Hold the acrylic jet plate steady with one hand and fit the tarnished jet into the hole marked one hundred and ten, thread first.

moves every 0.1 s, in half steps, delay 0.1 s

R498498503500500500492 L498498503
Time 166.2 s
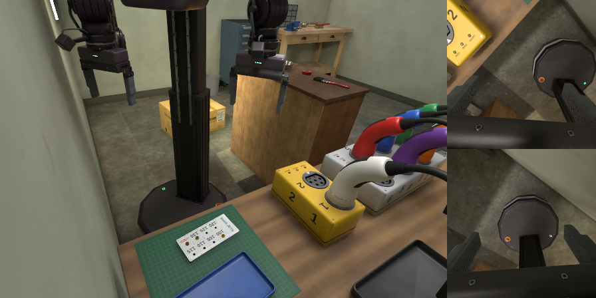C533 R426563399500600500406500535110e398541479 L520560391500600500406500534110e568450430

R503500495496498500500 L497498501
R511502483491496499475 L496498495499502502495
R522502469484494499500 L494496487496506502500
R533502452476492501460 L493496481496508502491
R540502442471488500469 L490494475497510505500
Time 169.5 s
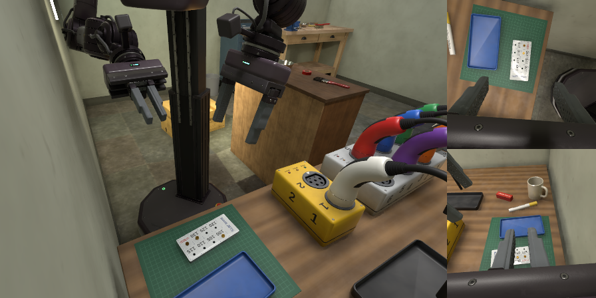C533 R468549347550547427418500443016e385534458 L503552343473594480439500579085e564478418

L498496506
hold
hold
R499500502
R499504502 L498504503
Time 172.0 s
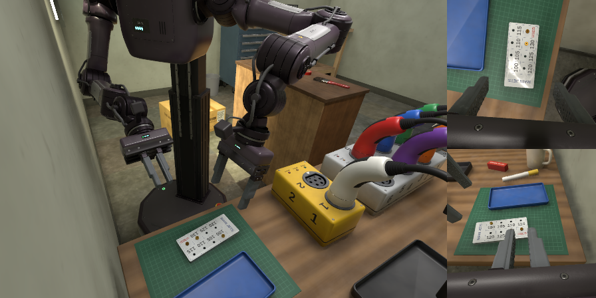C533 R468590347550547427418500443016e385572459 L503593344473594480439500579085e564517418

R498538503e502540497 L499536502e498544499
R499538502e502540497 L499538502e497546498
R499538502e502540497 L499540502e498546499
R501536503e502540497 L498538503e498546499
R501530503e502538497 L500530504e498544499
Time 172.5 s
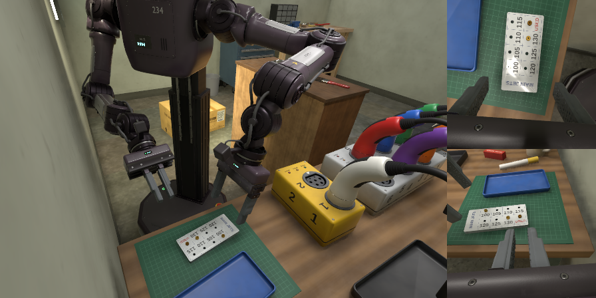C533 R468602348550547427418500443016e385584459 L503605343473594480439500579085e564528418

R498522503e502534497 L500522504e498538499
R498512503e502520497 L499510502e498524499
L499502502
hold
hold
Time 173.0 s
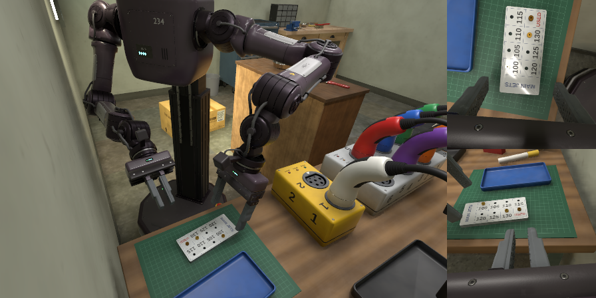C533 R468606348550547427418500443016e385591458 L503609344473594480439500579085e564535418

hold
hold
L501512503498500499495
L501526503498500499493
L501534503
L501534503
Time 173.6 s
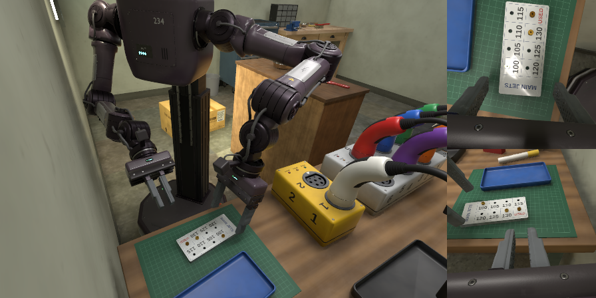C533 R468607348550547427418500443016e385591458 L503613344473594479439500579083e564536418

L501526503500500500500
L501516503
L500508504
hold
hold
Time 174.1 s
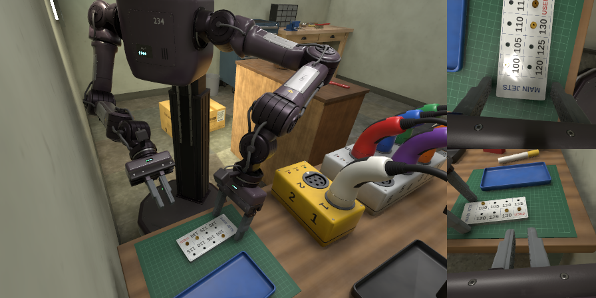C533 R468606348550547427418500443016e385591458 L504618344473594479439500580078e564538418

L499498502500500500479
hold
hold
hold
hold
hold
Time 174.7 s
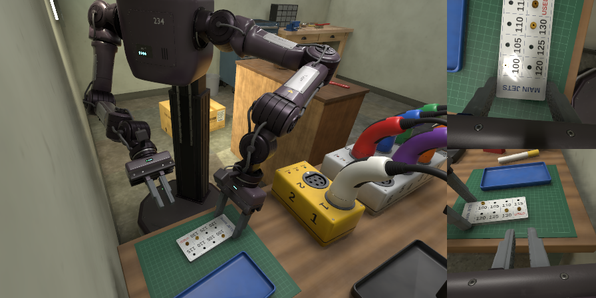C533 R468607348550547427418500443016e385591458 L504618344473594480439500580064e563538418

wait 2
L495498504500508500490
L492498505500516500500
L491498506500520500500
L490498508498522499500
L487498508499526502500
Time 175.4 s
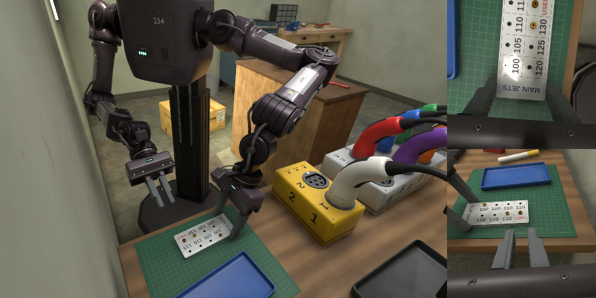C533 R468607348550547427418500443016e385591458 L503618344471594482448500585064e563539417

L486498507499528502500
L484498506500530500500
L481498507500530500500
R499498502 L484498506500528500500
L484498506500528500500
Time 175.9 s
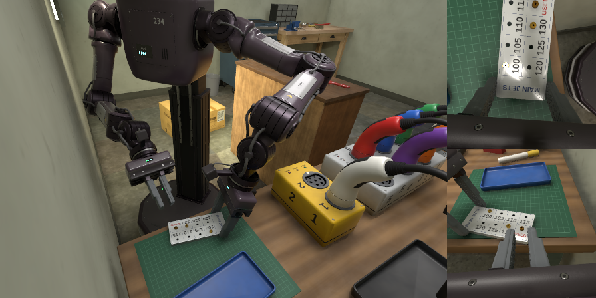C533 R468607348550547427418500443016e385591458 L499618345467594491473500596064e560543414

L482498505500528500500
L484498506500524500500
L485498505500520500500e486500481
L488498504500516500500e489494484
L492498505499510502500e494500491
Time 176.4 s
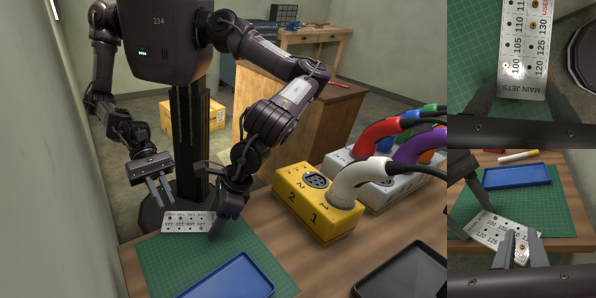C533 R468607348550547427418500443016e385591458 L494618346466594499497500600064e556545409

hold
hold
hold
hold
R501512503
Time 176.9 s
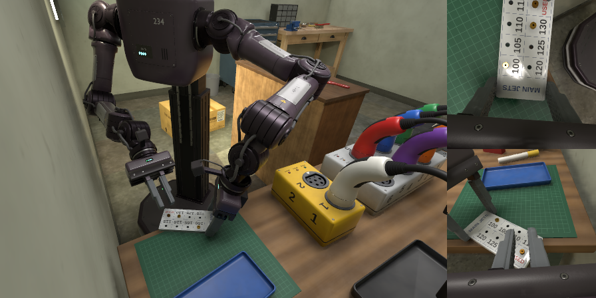C533 R468607348550547427418500443016e385591458 L494618346466594501502500600063e555545408

R502526501
R503530502
R502528501
R501520503
R498512503
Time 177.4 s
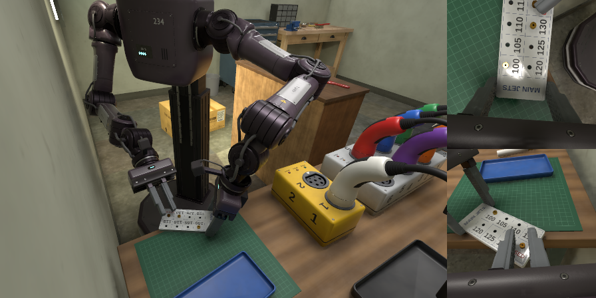C533 R469613347550547427418500443016e386592459 L494618346466594501502500600063e555545408

hold
R499500502
R499498502498500499484
hold
hold
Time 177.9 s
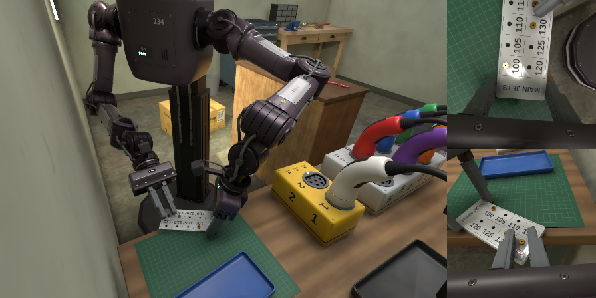C533 R469615347550547427418500443016e386592459 L494618346466594501502500600063e555545408

hold
hold
hold
hold
hold
R499492502
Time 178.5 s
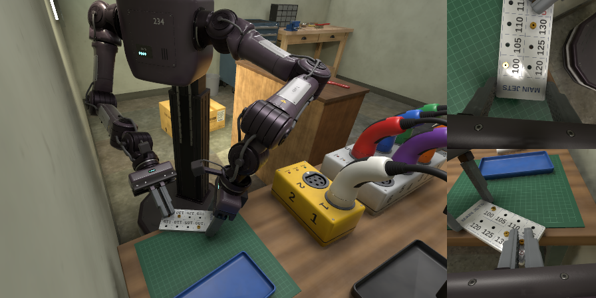C533 R469615347550547427418500443007e386592459 L494618346466594501502500600063e555545408

R499484502
R504478498
R511478490
R516486482
R520496477
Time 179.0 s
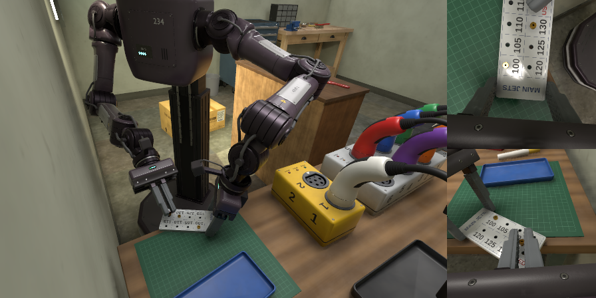C533 R470611345550546427418500443007e387591458 L494618346466594501502500600063e555545408

R520502477
R517502480
R512506489
R505510496
hold
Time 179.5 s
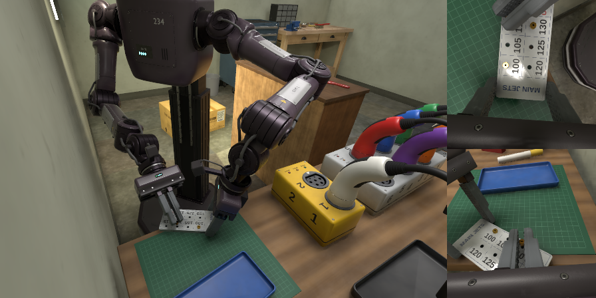C533 R475612340550547427418500443007e392588452 L494618346466594501502500600063e555545408

hold
hold
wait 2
R499502502
R499504502
R500504504
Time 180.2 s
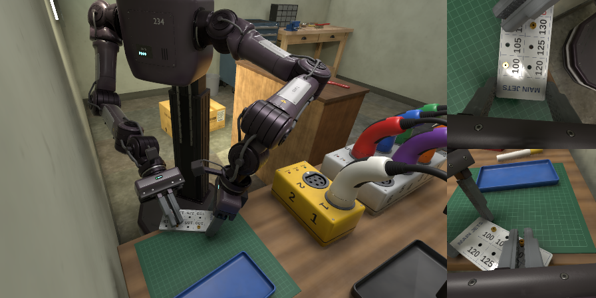C533 R475614340550547427418500443007e393588452 L494618346466594501502500600063e555545408

R500506504
R499508502
R499504502
R499502502
hold
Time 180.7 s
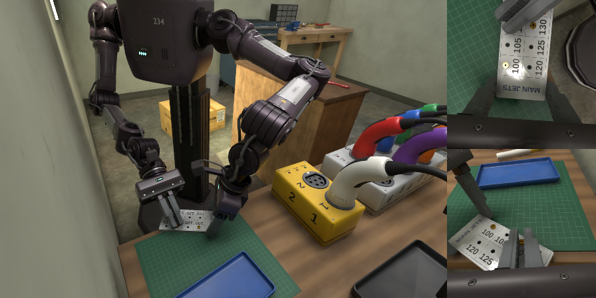C533 R475615340550546427418500443007e393589452 L494618346466594501502500600064e555545408

hold
R499500502
R499500502502500501510
R499498502
hold
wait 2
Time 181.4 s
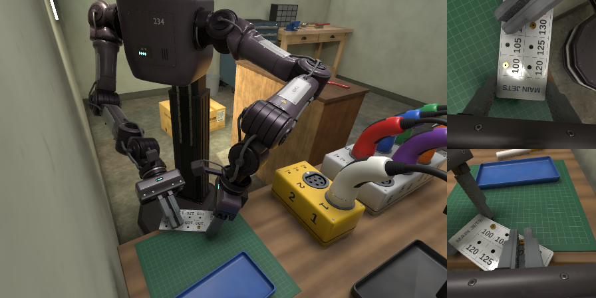C533 R475615340550547427418500443012e393588452 L494618346466594501502500600063e555545408

hold
R498496503
R498486503
R498470503
R496450507
R491438513
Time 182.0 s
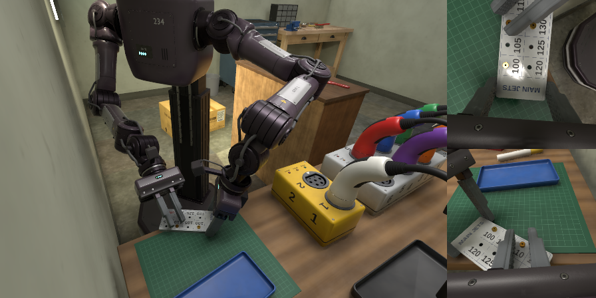C533 R475612340550547427418500443017e393588452 L494618346465594501502500600063e555545408

R487434520
R482438524e484500502
R486452522e487498501
R491466513
R496482507
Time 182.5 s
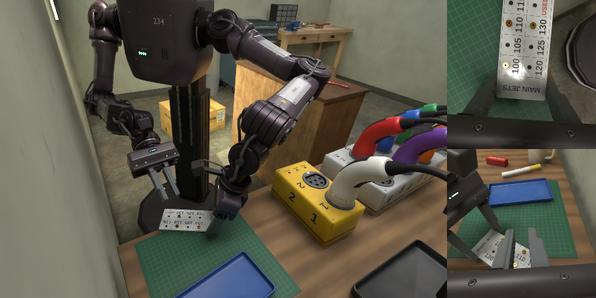C533 R472596345550547427418500443017e389589453 L494618346466594501502500600063e555545408

hold
hold
L504498500498492499500
L507498500498484499500
L512498500500480500500e512484508
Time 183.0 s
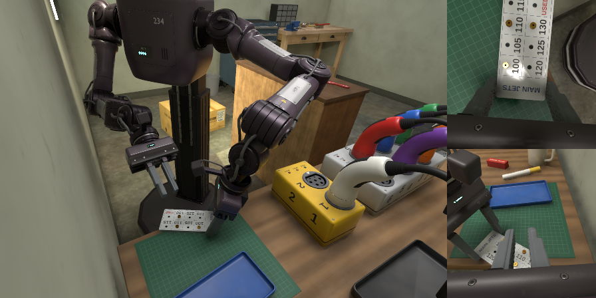C533 R471594345550547427418500443017e389589453 L494618346466594500499500600064e556545409

L514498500500478500500
R498498503 L517498499500474500500
L514498500500472500500
L514498500500472500500
L516498498500470500500
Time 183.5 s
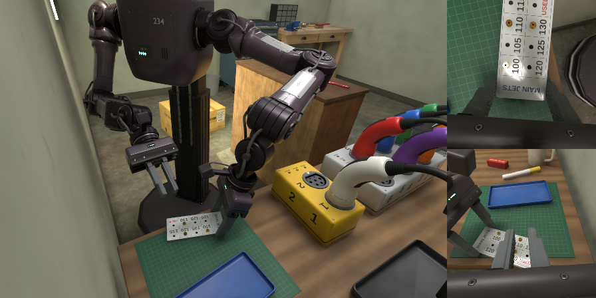C533 R471594345550547427418500443017e389589454 L498618345467594492476500597064e560540413

L514498497500470500500
L514498497500470500500
L511498498500474500500
L510498499498476499500
L507498500500480500500
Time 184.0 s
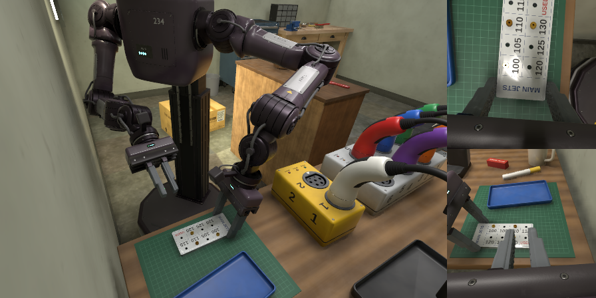C533 R471594345550547427418500443017e389589454 L502618344470594483450500587063e563537416

L507498500500484500500
L504498500500490500500
hold
hold
hold
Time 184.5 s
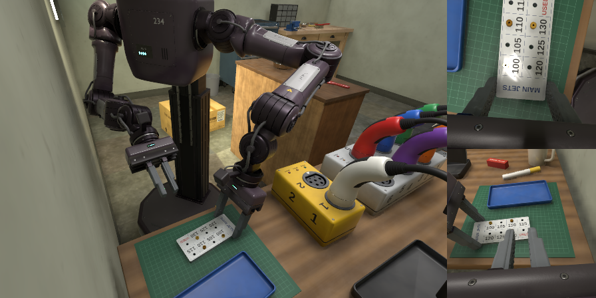C533 R471594345550547427418500443017e389589454 L504618344473594480439500580064e564536417

L499498502497500501515
hold
L499498502500500500500
hold
hold
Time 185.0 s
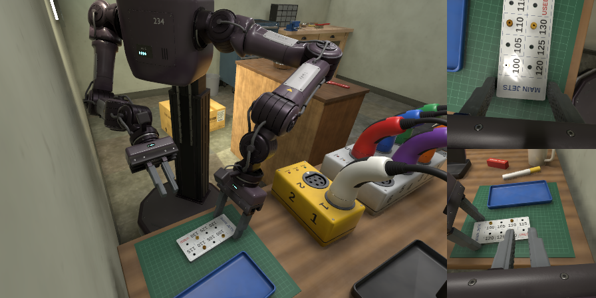C533 R471594345550547427418500443017e389589454 L504618344473594479439500580076e564535417

hold
L498496503
L498486503
L501472503
L501454503
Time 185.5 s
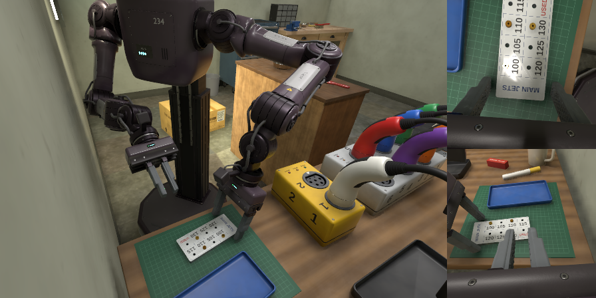C533 R471594345550547427418500443017e389589454 L503617344473594479439500580079e564535417

L501438506
L503430507
L505432508
L506444506
L504460505
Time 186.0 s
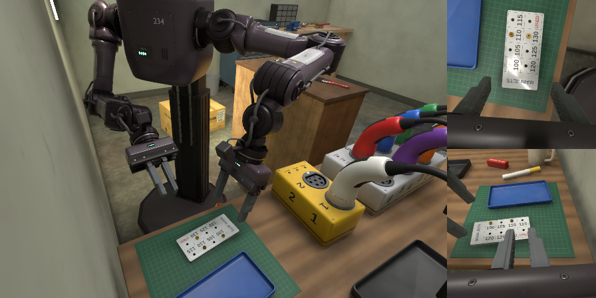C533 R471594345550547427418500443017e389589454 L504601344473594479439500579079e565530419

L501480503
L498494503
hold
hold
L501498503
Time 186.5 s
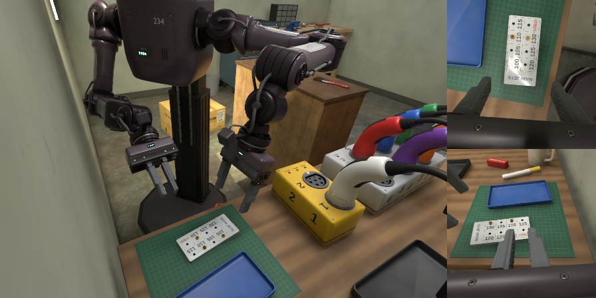C533 R471594345550547427418500443017e389589454 L505596345473594479439500580079e566529420

hold
hold
hold
hold
hold
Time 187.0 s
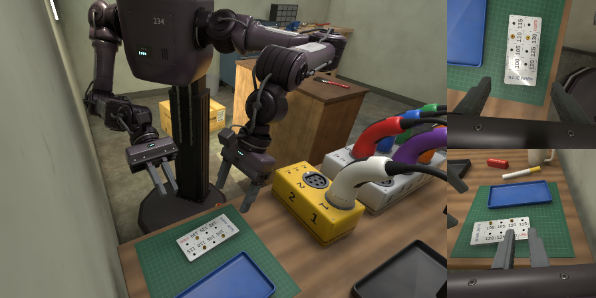C533 R471594345550547427418500443017e389589454 L505596345473594479439500580079e566529420

done
